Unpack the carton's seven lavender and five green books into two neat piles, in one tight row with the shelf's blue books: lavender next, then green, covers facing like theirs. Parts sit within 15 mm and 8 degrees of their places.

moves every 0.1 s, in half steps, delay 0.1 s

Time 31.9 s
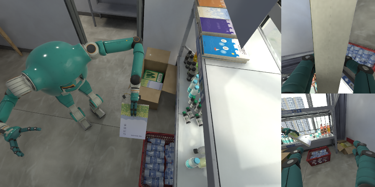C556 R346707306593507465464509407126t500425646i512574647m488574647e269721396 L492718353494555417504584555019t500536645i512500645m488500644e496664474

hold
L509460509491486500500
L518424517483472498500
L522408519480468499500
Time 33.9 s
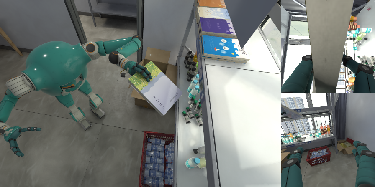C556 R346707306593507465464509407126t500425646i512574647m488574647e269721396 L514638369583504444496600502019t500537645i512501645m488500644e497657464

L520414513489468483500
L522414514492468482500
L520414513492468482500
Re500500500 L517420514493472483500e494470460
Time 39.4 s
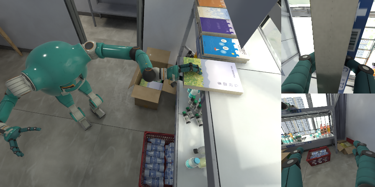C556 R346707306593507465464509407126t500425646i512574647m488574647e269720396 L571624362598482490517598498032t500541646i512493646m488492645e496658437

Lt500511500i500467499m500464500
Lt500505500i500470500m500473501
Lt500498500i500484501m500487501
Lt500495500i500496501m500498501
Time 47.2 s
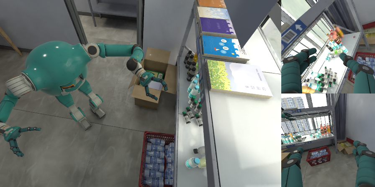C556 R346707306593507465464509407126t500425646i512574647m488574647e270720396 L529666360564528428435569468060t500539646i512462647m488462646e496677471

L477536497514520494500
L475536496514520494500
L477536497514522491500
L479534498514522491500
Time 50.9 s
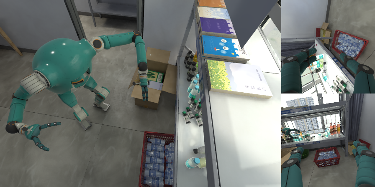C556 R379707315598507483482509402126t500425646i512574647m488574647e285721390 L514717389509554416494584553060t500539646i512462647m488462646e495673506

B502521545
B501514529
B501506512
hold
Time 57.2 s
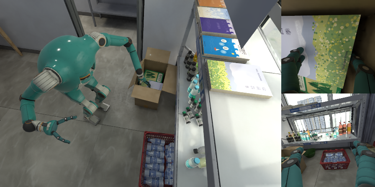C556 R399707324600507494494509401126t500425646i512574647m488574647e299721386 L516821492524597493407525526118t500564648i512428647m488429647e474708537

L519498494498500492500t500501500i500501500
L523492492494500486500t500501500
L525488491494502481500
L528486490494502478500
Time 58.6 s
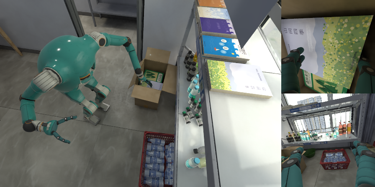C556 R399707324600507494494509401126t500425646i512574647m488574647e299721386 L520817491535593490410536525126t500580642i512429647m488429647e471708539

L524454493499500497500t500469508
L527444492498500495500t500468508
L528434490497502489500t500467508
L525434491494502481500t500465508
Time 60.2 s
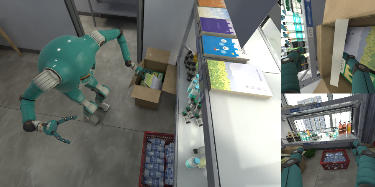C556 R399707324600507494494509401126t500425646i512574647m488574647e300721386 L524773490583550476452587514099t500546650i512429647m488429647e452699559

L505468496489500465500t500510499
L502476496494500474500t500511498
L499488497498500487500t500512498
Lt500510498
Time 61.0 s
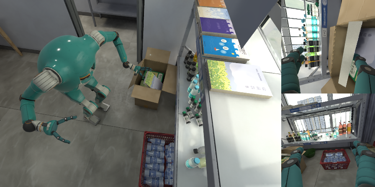C556 R399707324600507494494509401126t500425646i512574647m488574647e299721386 L524767490592530474471595508126t500576645i512429647m488429647e441707559

Lt500498501
Lt500496502
Lt500494503i500501500m500502500
L503502499501502503500i500510500m500510500
L504508500502502505500t500495502i500511500m500512500
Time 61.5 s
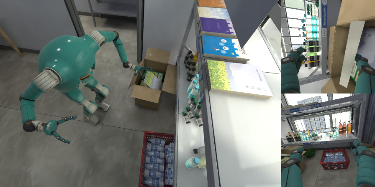C556 R399707324600507494494509401126t500425646i512574647m488574647e299721386 L524767490592531474470595508126t500577644i512430647m488431647e441707559

L504512500502500508500i500511500m500511500
L504514500503500511500i500510499m500511499
L504514497503500511500i500511500m500511500
L505514498504500509500i500511500m500512500
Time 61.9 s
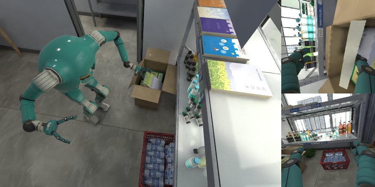C556 R399707324600507494494509401126t500425646i512574647m488574647e299721386 L524770490589538474464593510114t500577644i512445647m488446646e443706559

L505512498504500509500i500512500m500512500
L504512500503500511500i500512500m500512500
L504512500503500511500i500512500m500512500
L505512498503500511500i500512500m500512500
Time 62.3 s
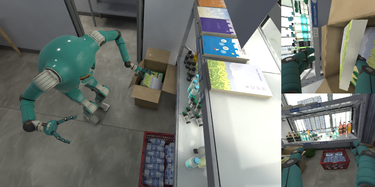C556 R399707324600507494494509401126t500425646i512574647m488574647e299721386 L525773490586545475456589512099t500576644i512459647m488460647e447704559

L505514498503500511500i500512500m500512500
L504514500505500512500t500488502i500501499m500501499
L504512500505500512500t500477504i500505499m500505499e526486494
L505512498503500511500t500467504i500512497m500512497e526486494
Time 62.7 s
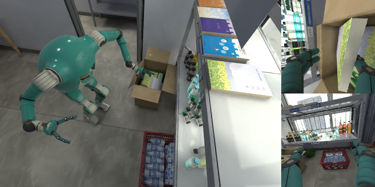C556 R399707324600507494494509401126t500425646i512574647m488574647e299721386 L525776490582553477449585514084t500570645i512468646m488470646e450702558

L504512500503500511500t500465501i500518495m500517495
L504512500504500509500t500473500i500514496
L511516497503500506500t500470493i500520495m500520495
L519520494t500474491i500520496m500520496
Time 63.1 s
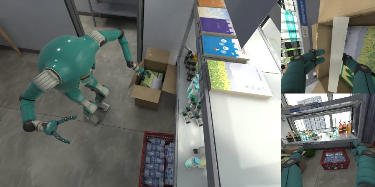C556 R399707324600507494494509401126t500425646i512574647m488574647e299721386 L526780489577560478443580516029t500534647i512487642m488488641e455701556

L527526492t500504498i500497505m500498505
L532534492t500498501i500479506m500479506
L527526492i500475504m500475504
L511510497t500491500i500486501m500485501
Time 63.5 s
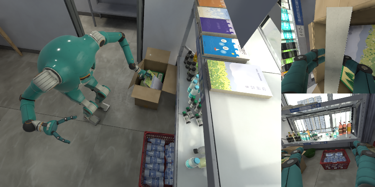C556 R399707324600507494494509401126t500425646i512574647m488574647e299721386 L531786488577560478442580516036t500534646i512481647m488481646e456705553

Lt500491500i500497500m500496500
Lt500492500
L503498499t500492499m500502500
Lt500493499
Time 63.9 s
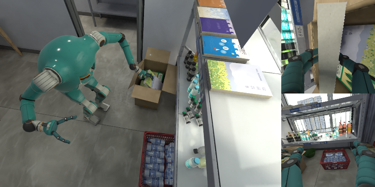C556 R399707324600507494494509401126t500425646i512574647m488574647e299721386 L531786488577560478442580516039t500529647i512473647m488472647e457707552

Lt500493499i500502500m500502500
L508504498t500497499i500506500m500506500
L519514494t500498499
L516514495t500499499i500506500m500506500
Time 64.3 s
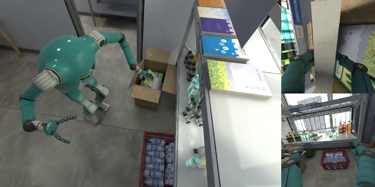C556 R399707324600507494494509401126t500425646i512574647m488574647e299721386 L532787487577560478442580516034t500527646i512476647m488476647e457707552

L508506498i500506500m500506500
Lt500498500i500506500m500506500
Lt500499500i500506500m500506500
Li500506500m500506500
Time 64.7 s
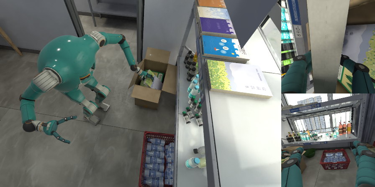C556 R399707324600507494494509401126t500425646i512574647m488574647e299721386 L534789487577560478442580516029t500530646i512484647m488484647e457709550

L503496499t500498499i500506499m500506499
Li500506500m500506500
Lt500498499i500506500m500505500
Lt500498499i500505500m500505500
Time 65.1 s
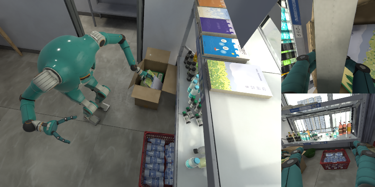C556 R399707324600507494494509401126t500425646i512574647m488574647e299721386 L534789487577560478442580516025t500532646i512490647m488490647e457709550

Lt500498500i500505500m500506500
Lt500493498i500503498m500503498
Lt500482495i500509495m500508495
L503496499t500472491i500515491m500514491
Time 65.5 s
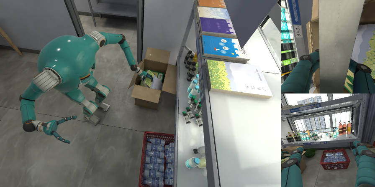C556 R399707324600507494494509401126t500425646i512574647m488574647e299721386 L534789487577560478442580516021t500534646i512495646m488495646e457709550

Lt500468489i500518490m500517491
Lm500517491
Lt500470489
hold
Li500518490
L500494500
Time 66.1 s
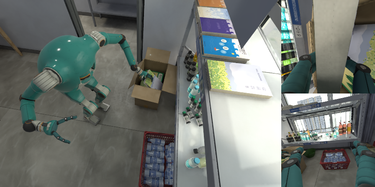C556 R399707324600507494494509401126t500425646i512574647m488574647e299721386 L534789487577560478442580516018t500531645i512495645m488495645e457709550

hold
L493480501e506478510
L484460505
L481440506500500500500
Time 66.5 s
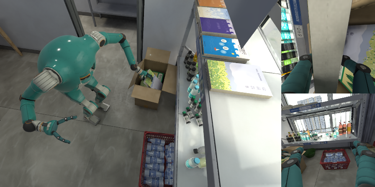C556 R399707324600507494494509401126t500425646i512574647m488574647e299721386 L533786487577560478442580516019t500530645i512495646m488495646e458707551

L484424505i500520489m500519489
L489410503
L492400502500500500500e525402516
L493394501e531390505
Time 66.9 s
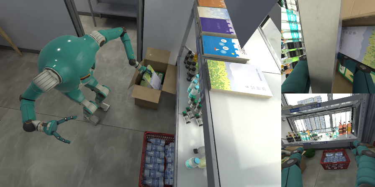C556 R399707324600507494494509401126t500425646i512574647m488574647e299721386 L530767488576562478441579517019t500530645i512494646m488494646e462687557

L496394495500502500500e531378496
L495408479500510500500
L495422459501518498500
L496440441500524496500
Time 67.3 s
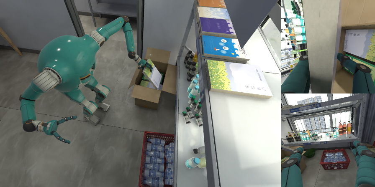C556 R399707324600507494494509401126t500425646i512574647m488574647e299721386 L529749485574563474441578520019t500530645i512494646m488494646e467668556

L496454423498532495500
L496462418497536496500
L497462417497536496500
L496462414498536495500
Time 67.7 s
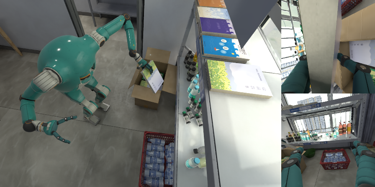C556 R399707324600507494494509401126t500425646i512574647m488574647e299721386 L528739468566561457449579533019t500530645i512494646m488494646e471661553

L496462414497536496500t500472490i500521487
L495462416497536496500e526516482
Re499500502 L495462416497536496500e529514475
L496462414497536496500e531510471
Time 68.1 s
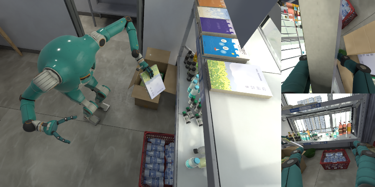C556 R399707324600507494494509401126t500425646i512574647m488574647e299721386 L527732448553559439461581544019t500530645i512495646m488494646e475666550

L496460414496536498500
L496458414496538498500
L496458414496538498500
L497458412495536497500
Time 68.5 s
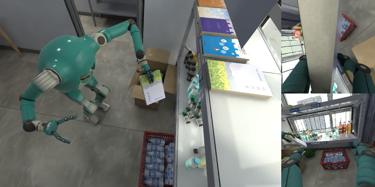C556 R399707324600507494494509401126t500425646i512574647m488574647e299721386 L526724429535557426475582551019t500530645i512495646m488494646e483668542

L496458414495536497500
L496468439495528497500e528496461
L497482476e511490483
L498492499
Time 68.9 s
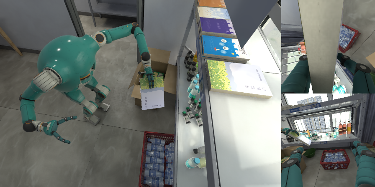C556 R399707324600507494494509401126t500425646i512574647m488574647e299721386 L525718413518554418487584553019t500530645i512495646m488494646e491669531

hold
hold
hold
hold
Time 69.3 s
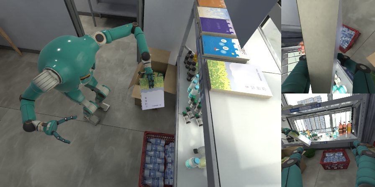C556 R399707324600507494494509401126t500425646i512574647m488574647e299721386 L525718413519554418487584553019t500530645i512495646m488494646e491668531

L498494499
hold
hold
hold
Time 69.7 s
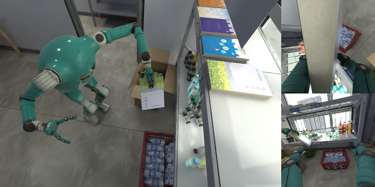C556 R399707324600507494494509401126t500425646i512574647m488574647e299721386 L525718413519554418487584553019t500530645i512495646m488494646e491668531

B500499498
B499494489
B498486475
B496479460
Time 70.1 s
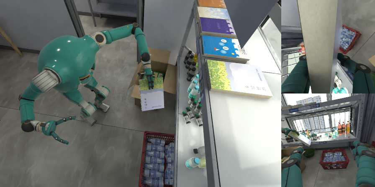C556 R396707322599508492491509401126t500425646i512574647m488574647e298721386 L523718409517554418489584553019t500530645i512495646m488494646e492668528

B495474449
B494471444
B494470444
B494473448
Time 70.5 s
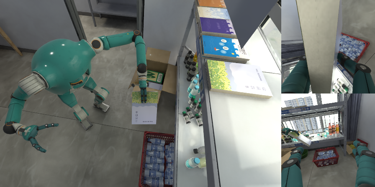C556 R368707310597507476476509403126t500425646i512574647m488574647e283721389 L507718376503554416497584554019t500530645i512495646m488494646e495668502

B495478456
L500496504496500498500 B497485470
B499493486
L503496504m500520488
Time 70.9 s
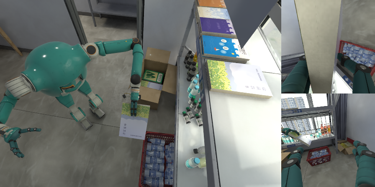C556 R345707305594507465465509407126t500425646i512574647m488574647e269721394 L491718353494554416504584554019t500530645i512495646m488494646e495669477

hold
hold
hold
L508458507491486500500
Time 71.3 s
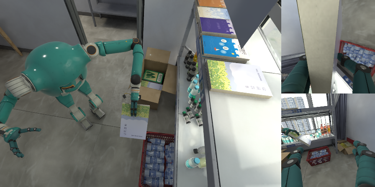C556 R346707305594507465465509407126t500425646i512574647m488574647e269721394 L492718354494554416504584554019t500530645i512495646m488494646e495668476

L518422512484472500500
L521404516480468499500
L519408515481466497500
L520408513480466496500
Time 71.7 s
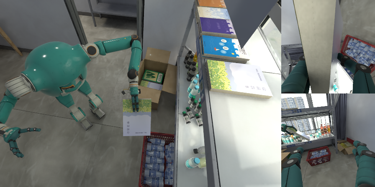C556 R346707305594507465465509407126t500425646i512574647m488574647e269721394 L496702356511546412495589546019t500531645i512495646m488494646e493665481

L521406511480468496500
L520406513480468494500
L520406513481468492500
L520406513481468492500
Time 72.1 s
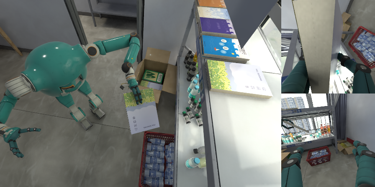C556 R346707305594507465465509407126t500425646i512574647m488574647e269721394 L501680360537533413488594530019t500531645i512495646m488494646e491662485

L519406510481468492500
L519406510481468490500
L518408512483468489500e514506462
L518408512484468487500e514498453
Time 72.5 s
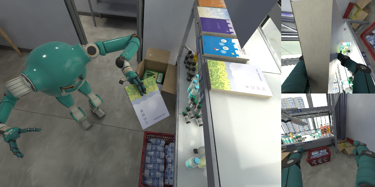C556 R346707305593507465465509407126t500425646i512574647m488574647e269721394 L506663362556522420487598518019t500531645i512495646m488495646e493663481

L518408512485468485500
L519408510485468485500
L519410510487468486500
L519408510488468484500
